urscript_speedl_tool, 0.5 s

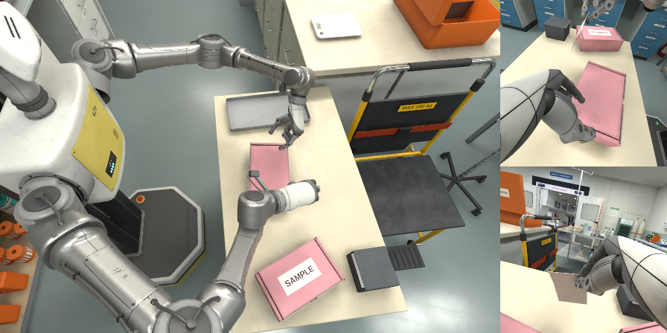R 179 762 352, 37 80 48, 90 -43 1, 0, tips 18 45 134, 18 58 135, 7 47 74, -11 45 66. L 102 844 582, -62 76 -17, -53 -25 81, 35, tips 13 -16 134, 16 -86 135, 6 -47 80, -11 -44 71. Base. Camera 1728, 0 88 48, 100 0 0

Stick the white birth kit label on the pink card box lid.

speedl(in_tool([0.164, -0.115, 0.050, -0.08, 0.07, 0.30]), a=5) # right
rq_move(255) # right
set_thumb([0.000, 0.000, 0.000]) # right
set_index([0.000, 0.000, 0.000]) # right
set_middle([0.000, 0.000, 0.000]) # right
set_ring([0.000, 0.000, 0.000]) # right
speedl(in_tool([-0.001, 0.001, 0.000, 0.00, 0.00, 0.00]), a=5) # left
rq_move(169) # left
set_thumb([0.000, 0.000, 0.000]) # left
set_index([0.000, 0.000, 0.000]) # left
set_middle([0.000, 0.000, 0.000]) # left
set_ring([0.000, 0.000, 0.000]) # left
set_base([0.000, 0.000, 0.000])
